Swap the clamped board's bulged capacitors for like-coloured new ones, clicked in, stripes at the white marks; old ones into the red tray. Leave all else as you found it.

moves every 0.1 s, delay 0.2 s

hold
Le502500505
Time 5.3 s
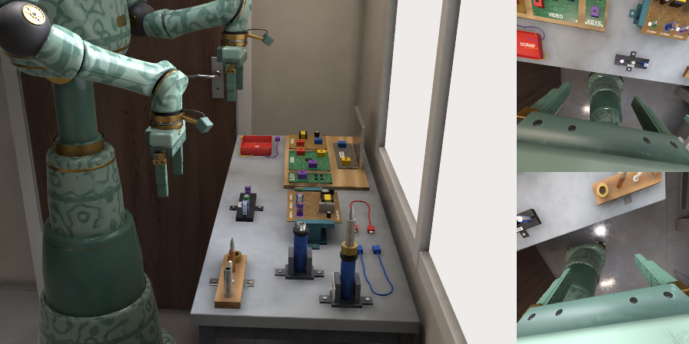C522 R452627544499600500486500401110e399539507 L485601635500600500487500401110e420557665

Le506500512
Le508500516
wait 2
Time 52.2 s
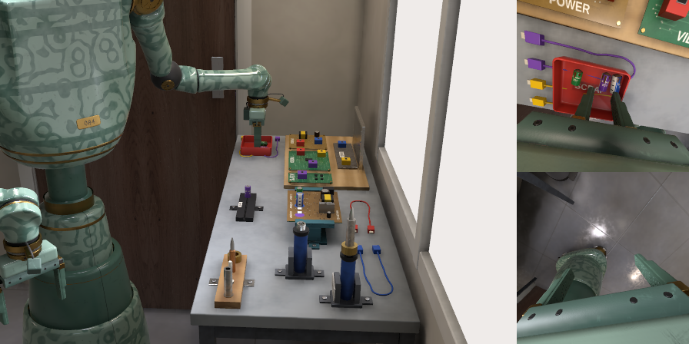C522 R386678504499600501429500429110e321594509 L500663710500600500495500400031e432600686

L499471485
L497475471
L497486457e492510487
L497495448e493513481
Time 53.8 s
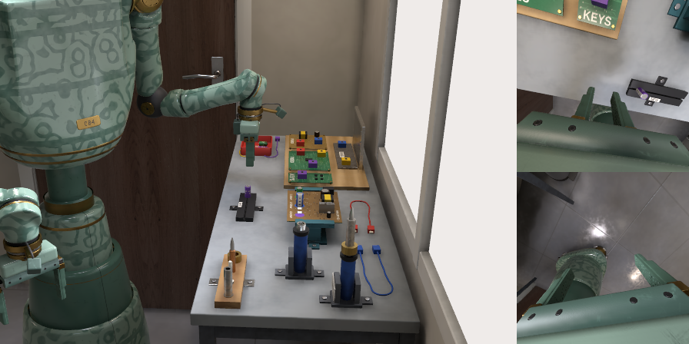C522 R386678504499600501429500429110e320594509 L494651633500600501495501400031e426613654

L497507461
L498511477
L499508491
L500503498
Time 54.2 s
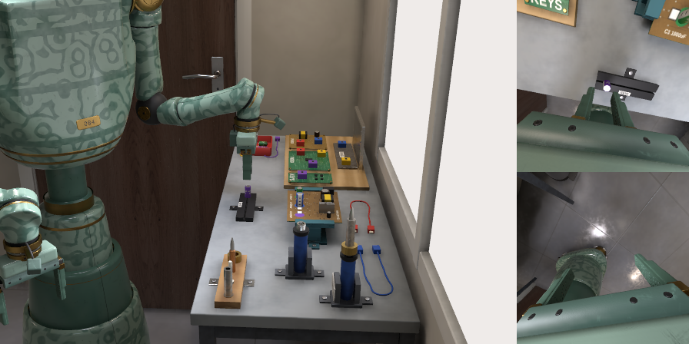C522 R386678504499600501429500429110e321594509 L493654616500600501495501400031e428613645

hold
L500500500
hold
hold
L500509501
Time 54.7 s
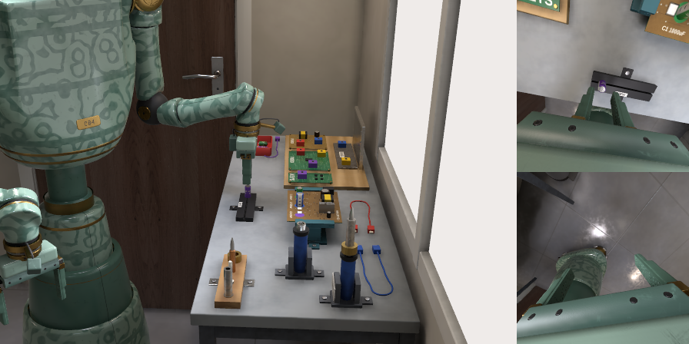C522 R386678504499600501429500429110e320594509 L493654616500600500495500400031e428613645

L500518502
L500522502
L500519501
L500511500
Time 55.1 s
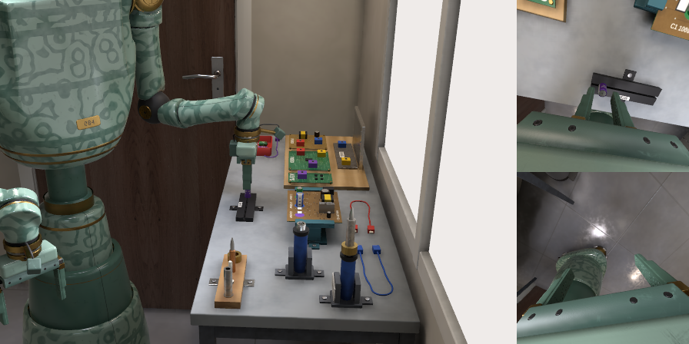C522 R386678504499600501429500429110e320594509 L493661616500600500495500400031e429613649

hold
hold
L499499500500500500469
hold
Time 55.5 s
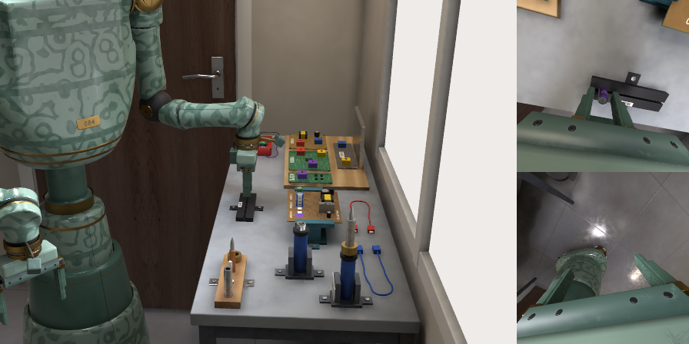C522 R386678504499600501429500429110e320594509 L493663616500600500495500400031e429613650

L500500500
hold
hold
hold
L500491500
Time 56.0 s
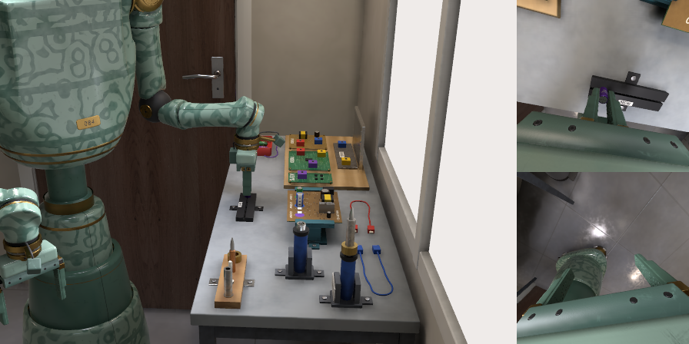C522 R386678504499600501429500429110e320594509 L493663616500600500495500400015e429613650

L500481500
L501467498
L503458495e502500469
L511460483e512498457
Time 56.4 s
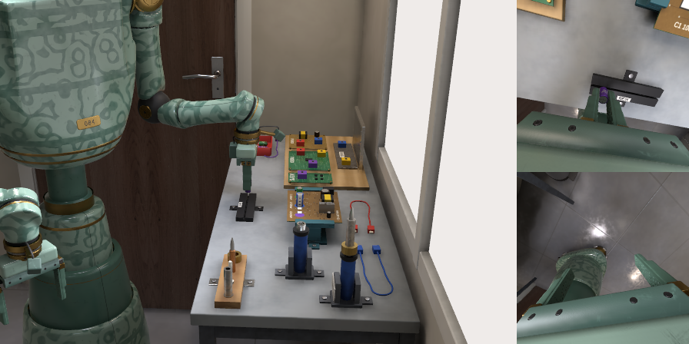C522 R386678504499600501429500429110e320594509 L493656616501600500495500400015e428613646

L520470471e522494452
L527483461e530492462
L529494457e536490476
L530499456e538488483
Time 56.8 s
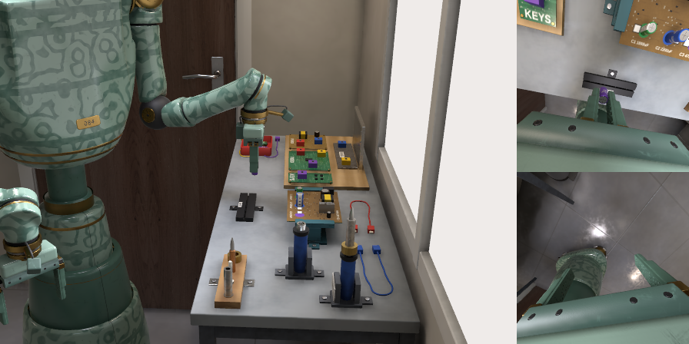C522 R386678504499600501429500429110e321594509 L500643605500600500495500400015e436611628

L531500455e539485485
L531500455e540482485
L531500456e539479484
L529502458e537476484
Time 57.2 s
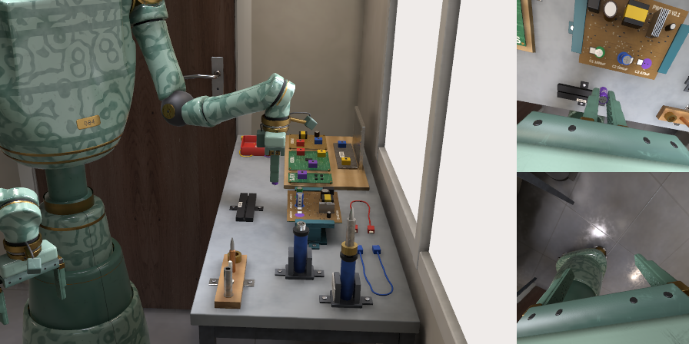C522 R386678504499600501429500429110e321594509 L515643583499600501495501400015e453605621

L526505462e534475485
L517512475
L509516489
L503512497
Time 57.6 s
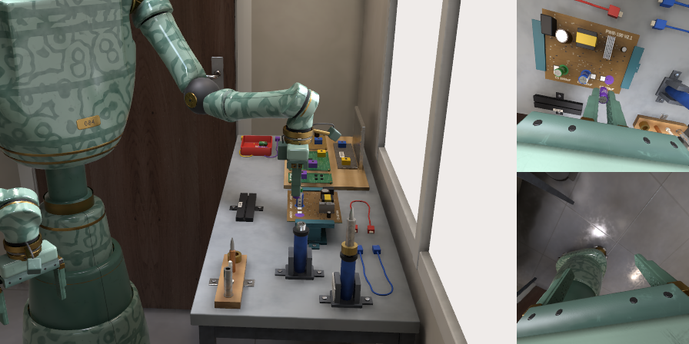C522 R386679504499600501429500429110e320594509 L524645570499600501495501400015e467595614

hold
hold
hold
hold
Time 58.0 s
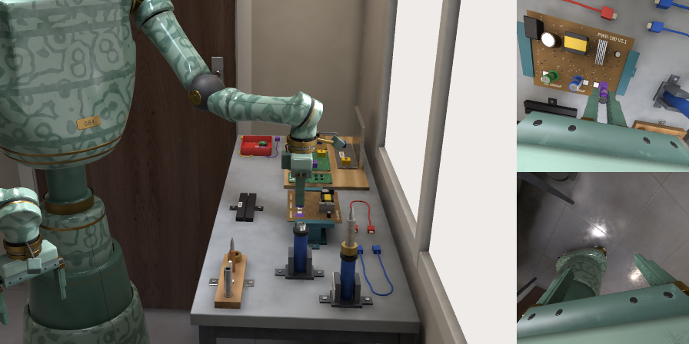C522 R386678504499600501429500429110e320594509 L524648569500600500495500400015e468594614

L500500501
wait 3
L499505500
L499509501
L500510501
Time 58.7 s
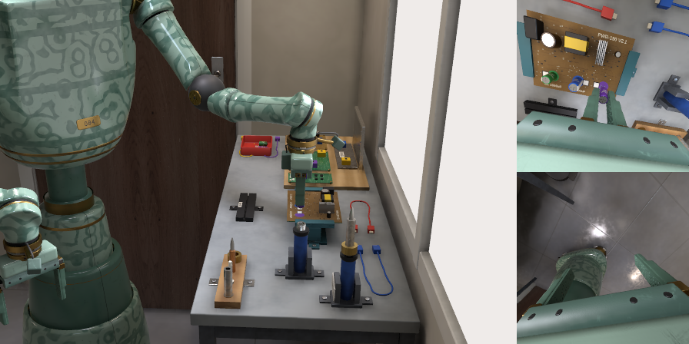C522 R386678504499600501429500429110e320594509 L524649569500600500495500400015e468594614

L500510500
L500509500
L500509501
L500510501
